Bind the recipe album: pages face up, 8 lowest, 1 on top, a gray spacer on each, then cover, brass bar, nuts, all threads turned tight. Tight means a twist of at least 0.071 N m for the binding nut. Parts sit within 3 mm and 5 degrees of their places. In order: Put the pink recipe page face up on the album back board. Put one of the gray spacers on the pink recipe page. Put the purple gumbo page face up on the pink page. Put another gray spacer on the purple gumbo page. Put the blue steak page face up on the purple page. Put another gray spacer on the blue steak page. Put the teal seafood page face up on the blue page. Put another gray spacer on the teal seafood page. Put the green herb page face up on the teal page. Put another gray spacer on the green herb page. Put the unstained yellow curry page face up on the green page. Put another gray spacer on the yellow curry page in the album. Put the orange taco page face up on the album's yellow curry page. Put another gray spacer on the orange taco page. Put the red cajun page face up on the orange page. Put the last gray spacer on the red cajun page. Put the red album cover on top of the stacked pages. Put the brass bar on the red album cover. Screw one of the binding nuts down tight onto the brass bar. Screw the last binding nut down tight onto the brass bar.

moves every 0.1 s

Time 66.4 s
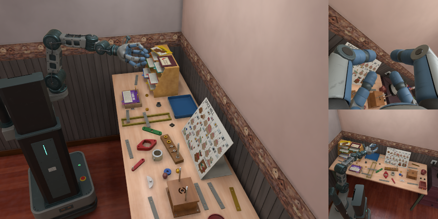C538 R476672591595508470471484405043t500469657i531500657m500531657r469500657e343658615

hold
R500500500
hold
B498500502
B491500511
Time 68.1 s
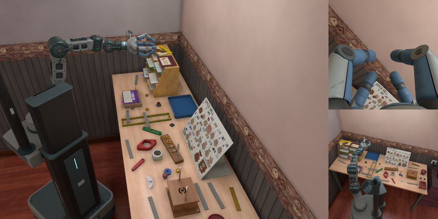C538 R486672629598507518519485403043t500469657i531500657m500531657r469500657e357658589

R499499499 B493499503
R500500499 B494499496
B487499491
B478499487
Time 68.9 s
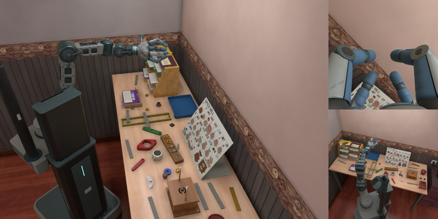C538 R507672608599507512513484402043t500469657i531500657m500531657r469500657e376658575

B444501465
B439502462
B435502461
B433503460
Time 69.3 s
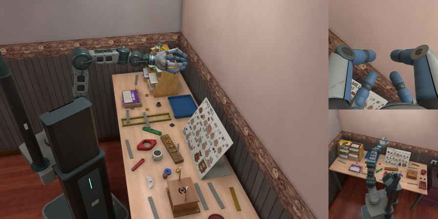C538 R534672573600507502503484401043t500469657i531500657m500531657r469500657e400658553

B432503459
B431504460
B431503462
B433503464
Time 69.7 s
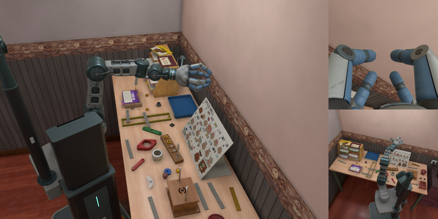C538 R560672530599507490492484402043t500469657i531500657m500531657r469500657e425658526

B435503465
B439503467
B443503471
B449502474
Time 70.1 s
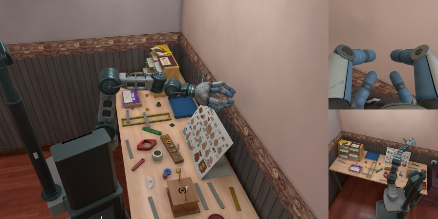C538 R580672488598507480481484403043t500469657i531500657m500531657r469500657e445658499

B455502479
B462502482
R499499502 B469502485
B477501490
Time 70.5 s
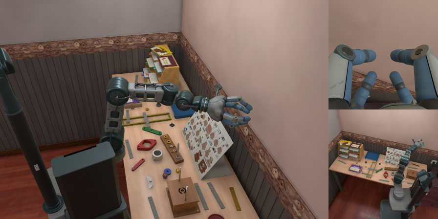C538 R589672461596507473475485404043t500469657i531500657m500531657r469500657e455658481

B485501496
R499500502 B493501498
hold
hold
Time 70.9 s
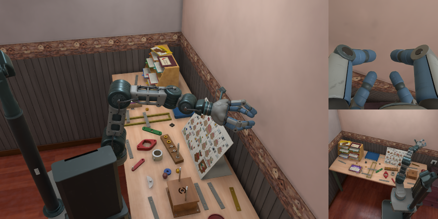C538 R591672457596507473474484405043t500469657i531500657m500531657r469500657e457658478

hold
hold
R501505500499500502500 B500500500
R503511500498499504500
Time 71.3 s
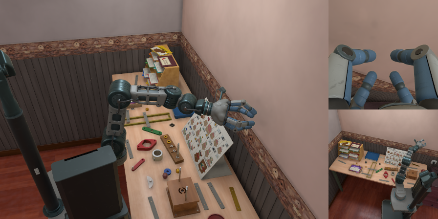C538 R591673457596508473474484405043t500469657i531500657m500531657r469500657e458658478

R505518499497498508500
R507525498496498511500
R509532497495497513500
R510538497494497515500
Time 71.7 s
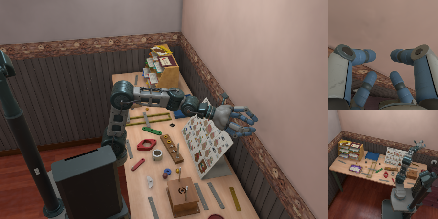C538 R594683457595520475480475405043t500469657i531500657m500531657r469500657e461658476

R510541497493497517500
R510542498493496517500
R508541498494495517500
R506541497494495517500
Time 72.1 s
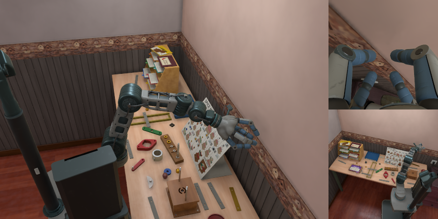C538 R598701455588541477493463407043t500469657i531500657m500531657r469500657e470661474

R503540498494494517500
R501540499494493517500
R499539498495493516500
R498539497495492516500
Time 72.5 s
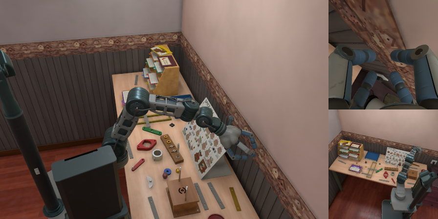C538 R598719455578560481512456411043t500469657i531500657m500531657r469500657e477664472

R497539498495492517500
R495538498495492517500
R493537499496491516500
R491536499497490516500
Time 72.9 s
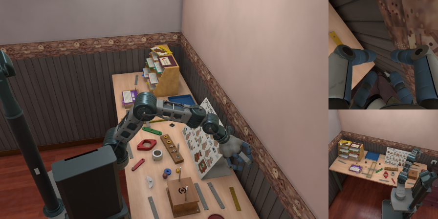C538 R596736454564576485534455417043t500469657i531500657m500531657r469500657e485668469

R490535498497490516500
R489534498497490516500
R487533499498490515500
R486532498498490515500
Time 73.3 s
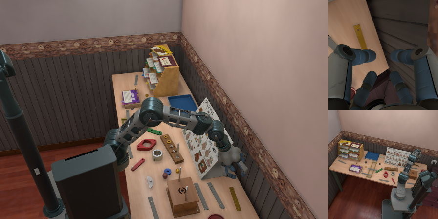C538 R591751454546588490555462426043t500469657i531500657m500531657r469500657e491673466

R485531498499489515500
R485529498499489515500
R483528497500489515500
R481527498500488515500
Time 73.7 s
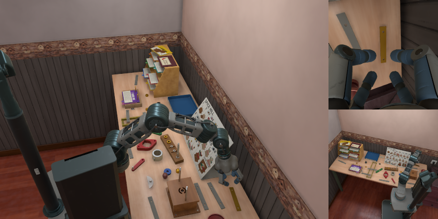C538 R583764453527596495574476437043t500469657i531500657m500531657r469500657e497678463

R481525497501488514500
R482523499501489514500
R484521498501491513500
R486517499501492510500
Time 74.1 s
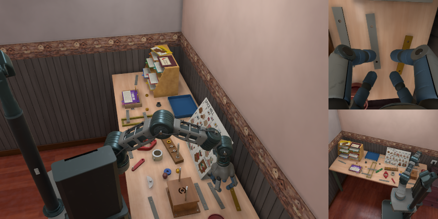C538 R575774452508600499586493450043t500469657i531500657m500531657r469500657e502684459

R489512499501494507500
R493508499500496505500
R497505499500498503500
R499502500
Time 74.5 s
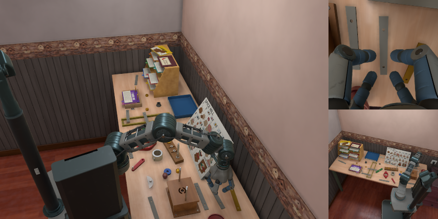C538 R572778452500600500590500456043t500469657i531500657m500531657r469500657e504687458

hold
hold
R501507499
R502516499
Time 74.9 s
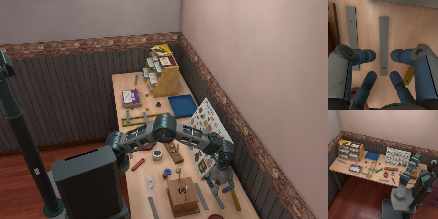C538 R572780452500600500590500456043t500469657i531500657m500531657r469500657e505687458

R502523498
R502525498500499499500
R501522498e506509496
R500518499e505507496
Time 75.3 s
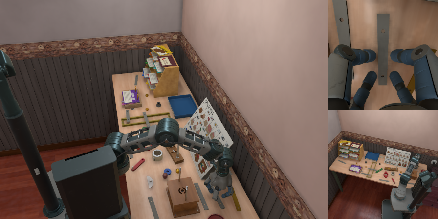C538 R573790451500600500590500456043t500469657i531500657m500531657r469500657e507692457

R500512500
R500508501
hold
hold
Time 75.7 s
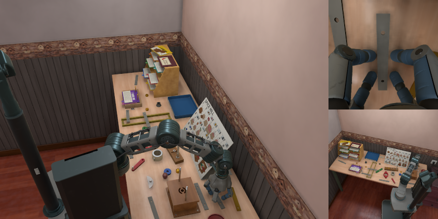C538 R573793451501600500590500456043t500469657i531500657m500531657r469500657e508694457

hold
R500500500t500504500i495500500m500495500r505500500
hold
Rt500504500i495500500m500495500
Rt500504500i495500500m500495500r505500500
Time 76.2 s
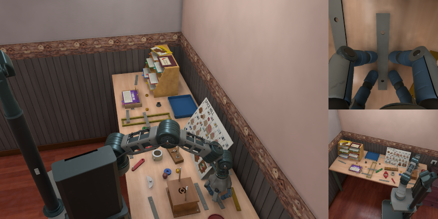C538 R573793451501600500590500456035t500473657i527500657m500527657r473500657e508694457

Rt500504500i495500500m500495500r505500500
Rt500504500i495500500m500495500
Rt500504500i495500500m500495500r505500500
Rt500504500i495500500m500495500r505500500
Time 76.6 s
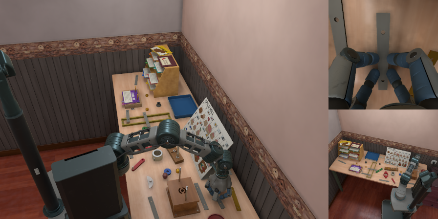C538 R573793451501600500590500456025t500477657i522500657m500522657r478500657e508694457

Rt500504500i495500500m500495500r505500500
Rt500504500i495500500m500495500r505500500
Rt500505501i494500500m500494500r506500500
Rt500503498i494500497m500495497r506500497
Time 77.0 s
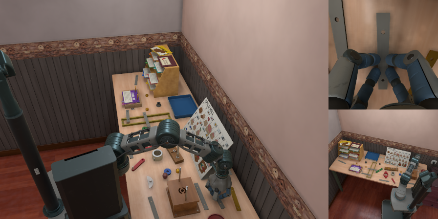C538 R573792451501600500590499456020t500480658i519500659m500519659r480500659e508694457

Rt500508495i486500492m500486492r515500492
Rt500514492i478500487m500478487r522500487
Rt500515492i476500486m500476486r525500486
hold
R500499500
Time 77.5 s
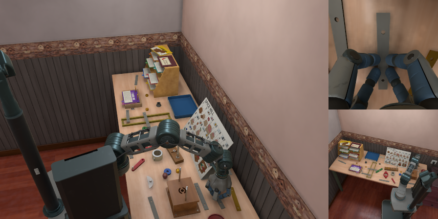C538 R573792451501600500590499456020t500480657i519500658m500519658r480500658e508694457

R500495500
R500487500
R499480500
R499472500
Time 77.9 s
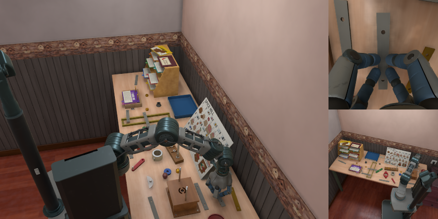C538 R572786451501600500590499456020t500480657i519500658m500519658r480500658e507691457

R500465500
R498460501
R495457503500501501500
R490455505500503501500
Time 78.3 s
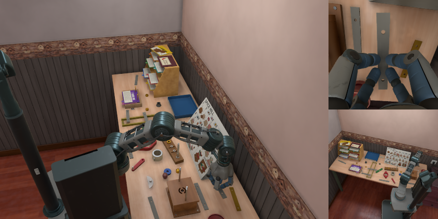C538 R571769452501600500589500455020t500480657i519500658m500519658r480500658e503684458

R484455507500504500500
R478456510500505500500
R473456513500506501500
R470457514500507501500e468473507
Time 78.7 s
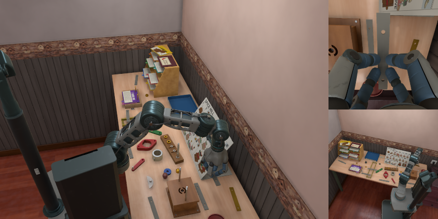C538 R562750457501600500586499448020t500480657i519500658m500519658r480500658e492673461

R468458515500508501500
R470461513500507501500
R474466513500506501500
R480474510500505501500
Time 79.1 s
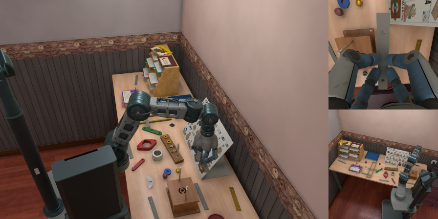C538 R550734462501600500580499440020t500480657i519500658m500519658r480500658e478664465

R486482506500503501500
R492489503500502501500
R496495502
hold
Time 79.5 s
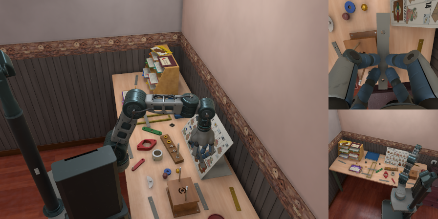C538 R547730464500600500579500438020t500480657i519500658m500519658r480500658e474662466

hold
hold
B501500500
B505500501
R500500500 B511500501
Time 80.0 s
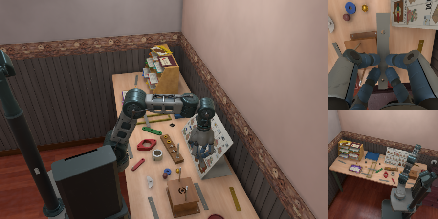C538 R546731465500600500579500438020t500480657i519500658m500519658r480500658e474662467

B517500501
B522500501
B527500502
B533500502
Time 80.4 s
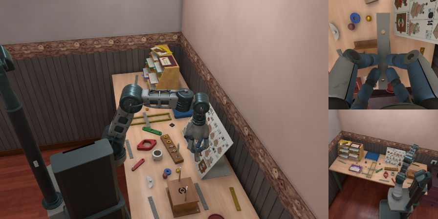C538 R541731475500600500579500439020t500480657i519500658m500519658r480500658e470662476

B538500503
B543500503
B547500503
B551500504
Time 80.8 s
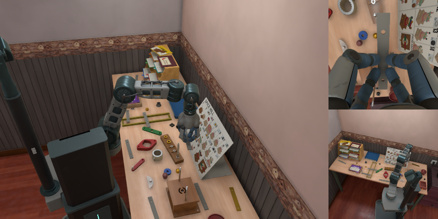C538 R532731494500600500580500439020t500480657i519500658m500519658r480500658e461662493

B555500504
B559500505
B562500505
B564500505
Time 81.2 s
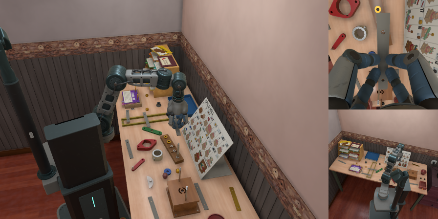C538 R519731519500600500580500441020t500480657i519500658m500519658r480500658e449662517

B567500505
B569500505
B570501506
B571501506
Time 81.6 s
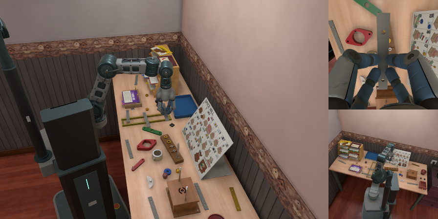C538 R504731549500600500582500442020t500480657i519500658m500519658r480500658e434662544

B572500504
B573500503
B573500505
B572501506
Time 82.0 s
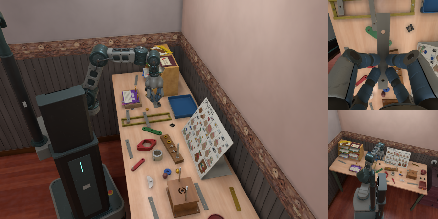C538 R487730578500600500582500443020t500480657i519500658m500519658r480500658e417662573

B570501505
B568500504
B566500503
B564500505
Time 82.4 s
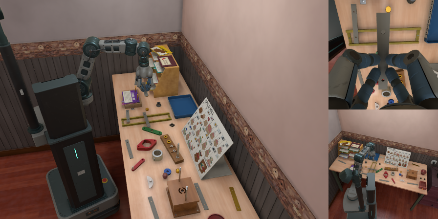C538 R472730606500600500583500444020t500480657i519500658m500519658r480500658e401662600

B562501506
B558500505
B554500503
B551500502
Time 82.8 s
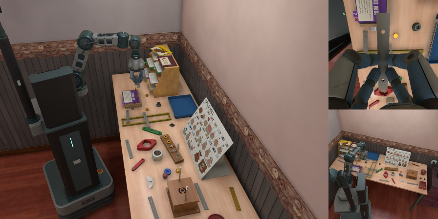C538 R458730629500600500584500445020t500480657i519500658m500519658r480500658e387662624

B547500504
B542500503
B536500503
B531500503
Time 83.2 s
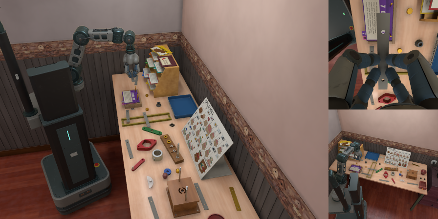C538 R448730646500600500584500446020t500480657i519500658m500519658r480500658e377662640

B527500503
B522500502
B516500501
B510500500
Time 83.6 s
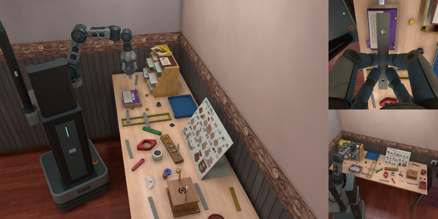C538 R443730654500600500585500447020t500480657i519500658m500519658r480500658e371662649

hold
hold
hold
hold
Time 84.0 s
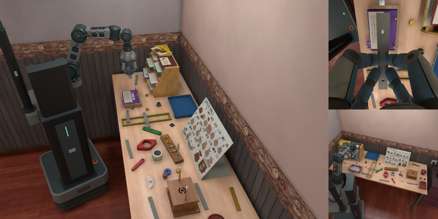C538 R443731654500600500584500446020t500480657i519500658m500519658r480500658e371662650

hold
R500501500
R500505500e500505500
R500511500e500512500
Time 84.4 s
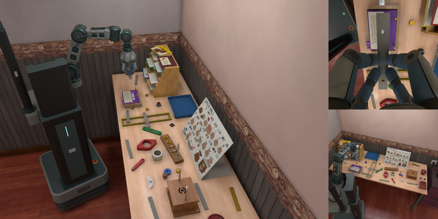C538 R443732654500600500584500446020t500480657i519500658m500519658r480500658e371662650

R500518500e500518500
R500523500e500520500
R499525500e500521500
R499524500e500521500
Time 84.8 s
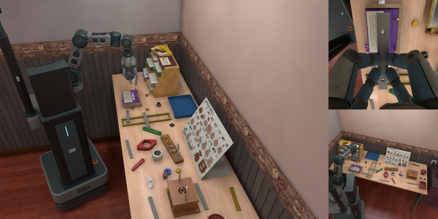C538 R443742654500600500584500446020t500480657i519500658m500519658r480500658e371671650

R500522500e500521500
R500520500e500521500
R500520500e500521500
R500520500e500521500
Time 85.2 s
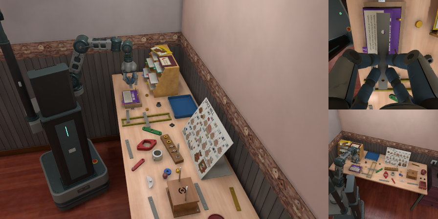C538 R443751654500600500584500446020t500480657i519500658m500519658r480500658e371680650

R500521500e500521500
R500520500e500521500
R500520500e500521500
R500520500e500521500
